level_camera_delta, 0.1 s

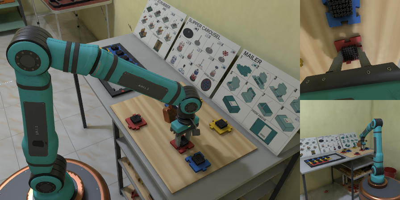R 153 858 777, 0 100 0, -83 0 -56, 41. Camera 893, 1 63 77, 100 -2 0

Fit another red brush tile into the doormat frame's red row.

R499483502500501500490
